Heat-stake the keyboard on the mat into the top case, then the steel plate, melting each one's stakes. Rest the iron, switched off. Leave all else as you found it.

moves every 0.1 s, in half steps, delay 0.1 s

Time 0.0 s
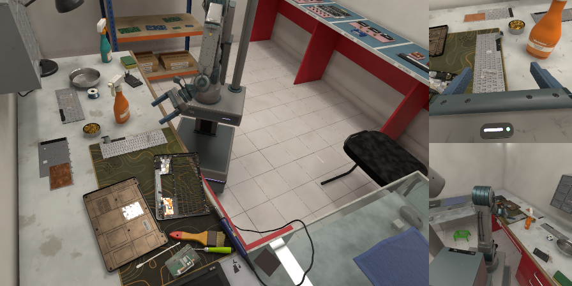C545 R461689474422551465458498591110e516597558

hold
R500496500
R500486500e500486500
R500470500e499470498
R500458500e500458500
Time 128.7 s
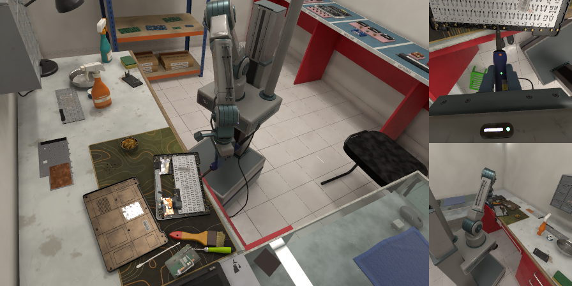C545 R529694417503600501467500594021e517586489

hold
hold
hold
R500494500
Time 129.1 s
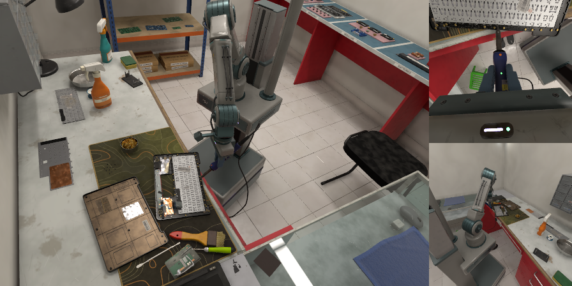C545 R529694417503600501467500594021e517586489

R500490497
R503492485
R505498475
R505502481
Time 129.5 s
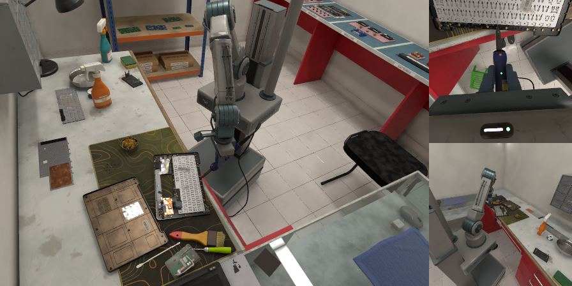C545 R530693413503600501467500594021e517587488

R501502494
R500502500
R500504500
hold
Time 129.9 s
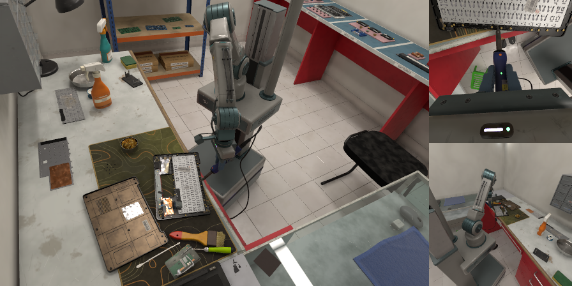C545 R530693413503600501467500594021e517588487

hold
hold
hold
hold
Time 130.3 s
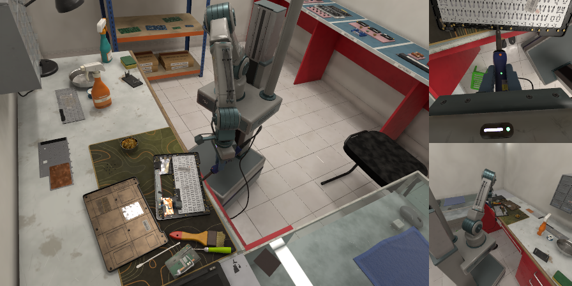C545 R530694413503600501467500594021e517588487

hold
hold
hold
hold
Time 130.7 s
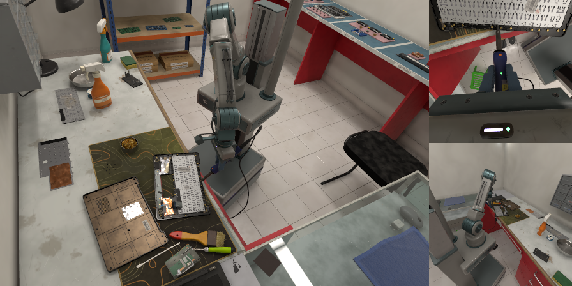C545 R530694413503600501467500594021e517588487

hold
hold
hold
hold
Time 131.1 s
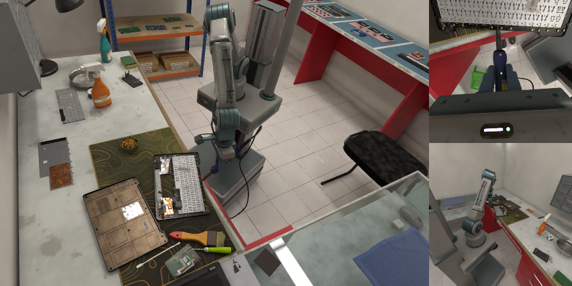C545 R530694413503600501467500594021e517588487

hold
hold
hold
hold
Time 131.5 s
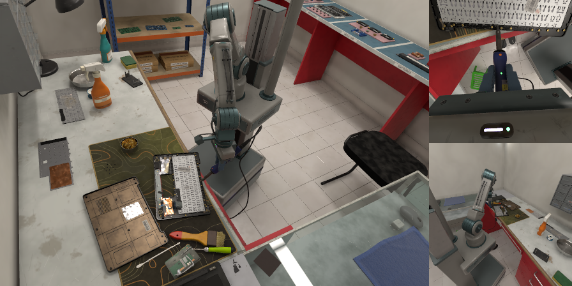C545 R530694413503600501467500594021e517588487

R501500502
R501502502
hold
hold
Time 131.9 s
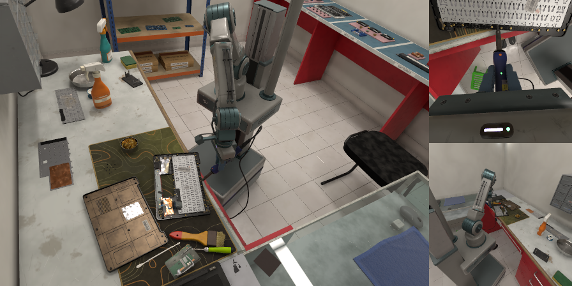C545 R530694413503600501467500594021e517588487

hold
hold
hold
hold
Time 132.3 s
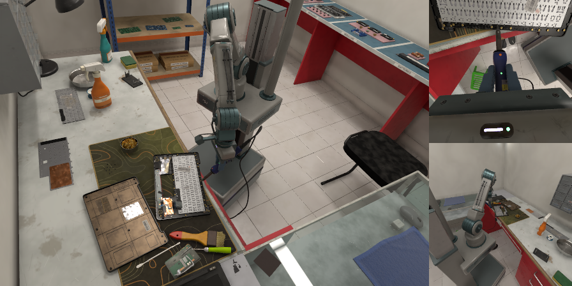C545 R530694413503600501467500594021e517588487

hold
hold
hold
hold
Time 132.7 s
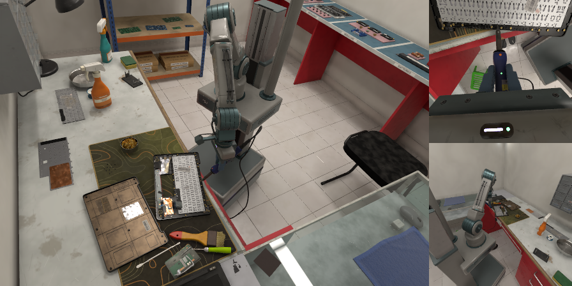C545 R530694413503600501467500594021e517588487

hold
hold
hold
hold
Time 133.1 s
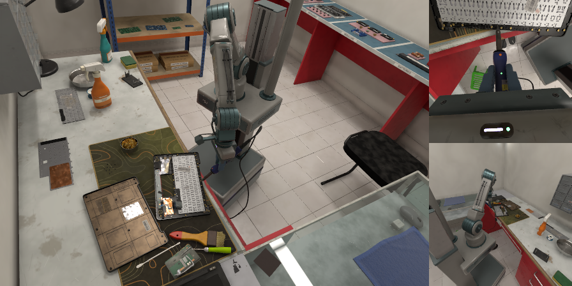C545 R530694413503600501467500594021e517588487

R500496500
R500492497
R503492485
R505496475
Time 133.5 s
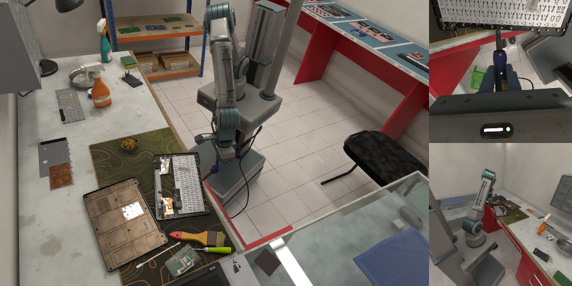C545 R530693411503600501467500594021e517588486

R505500481
R501502494
R498504501
hold
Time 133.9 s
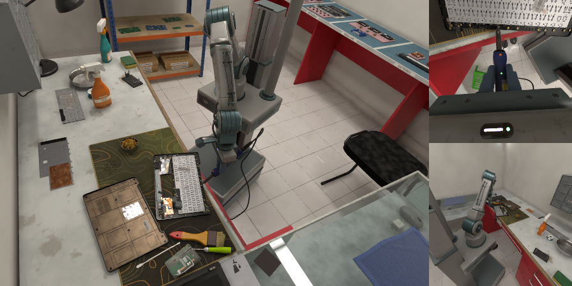C545 R531693409503600501467500594021e517590484

R500502500
hold
hold
hold
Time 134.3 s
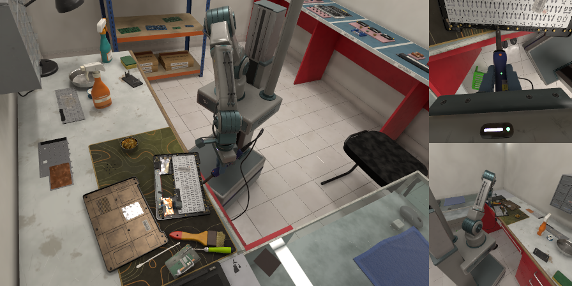C545 R531694409503600501467500594021e518590484

hold
hold
hold
hold
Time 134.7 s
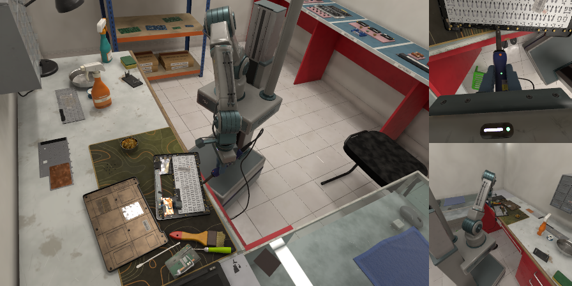C545 R531694409503600501467500594021e517590484

hold
hold
hold
hold
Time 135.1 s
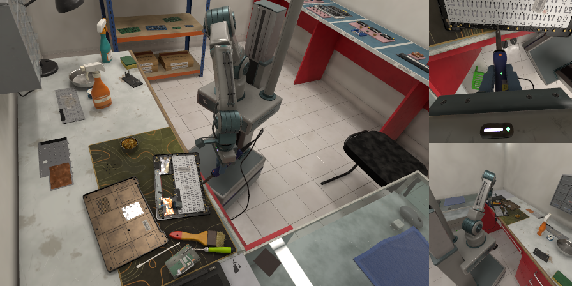C545 R531694409503600501467500594021e517590484

hold
hold
hold
hold
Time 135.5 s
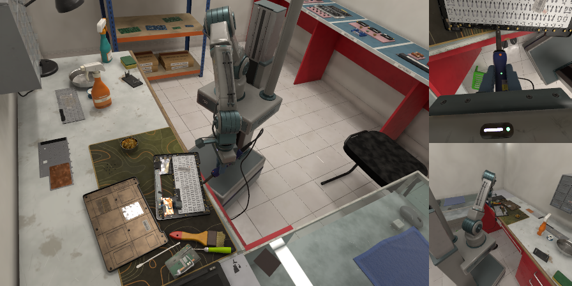C545 R531694409503600501467500594021e517590484

hold
hold
hold
hold
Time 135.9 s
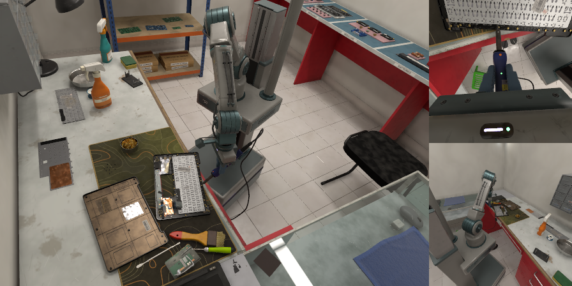C545 R531694409503600501467500594021e517590484

hold
hold
R501500502
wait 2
R500500500
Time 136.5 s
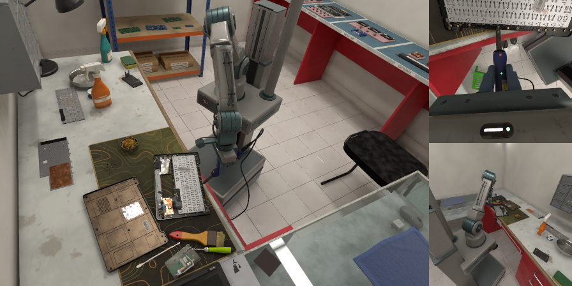C545 R531694409503600501467500594021e517590484

hold
hold
hold
hold
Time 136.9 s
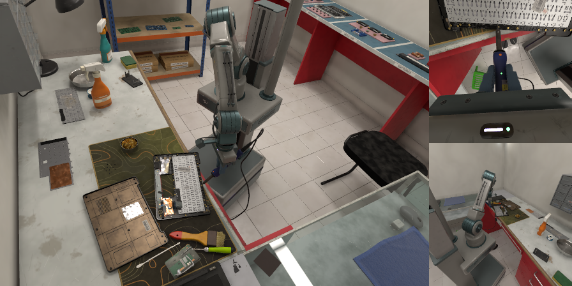C545 R531694409503600501467500594021e517590484

hold
hold
hold
hold
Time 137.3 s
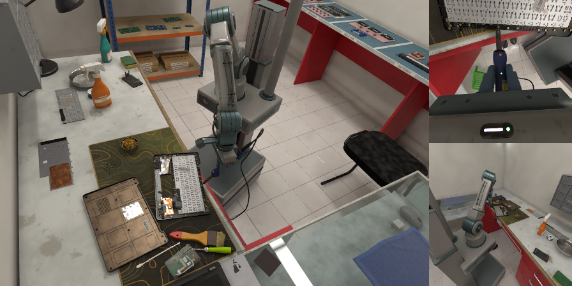C545 R531694409503600501467500594021e517590484

hold
R500496500
R500492497
R501492486
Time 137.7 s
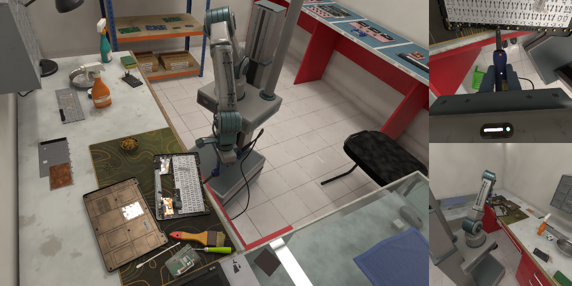C545 R531693409503600501467500594021e517590484

R505496475
R505500481
R502502493
R498504501
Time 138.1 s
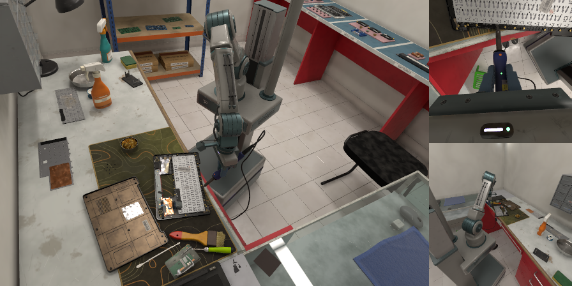C545 R532693405503600501467500594021e518592482

hold
R500502500
hold
hold
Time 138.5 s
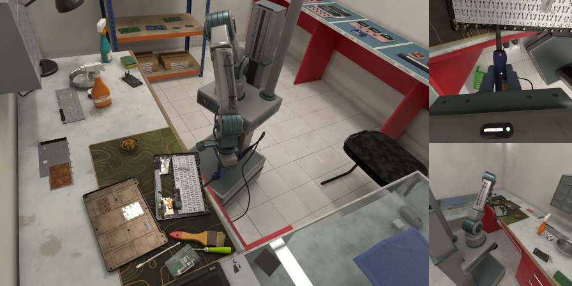C545 R532694405503600501467500594021e518592481

hold
hold
hold
hold
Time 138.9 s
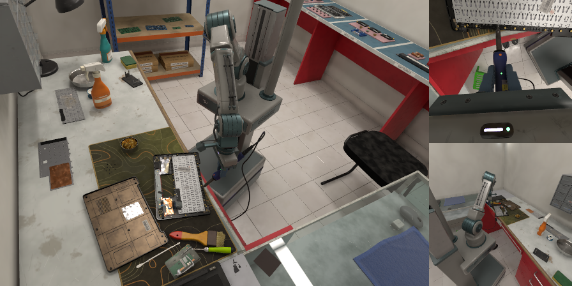C545 R532694405503600501467500594021e518592481

hold
hold
hold
hold
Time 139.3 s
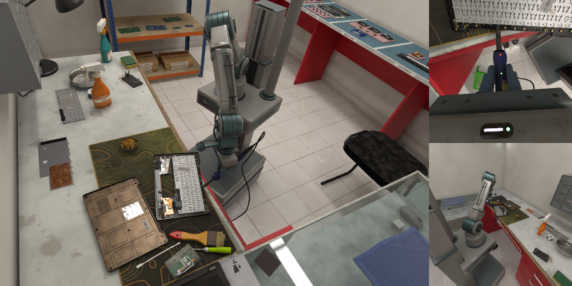C545 R532694405503600501467500594021e518592481

hold
hold
hold
hold
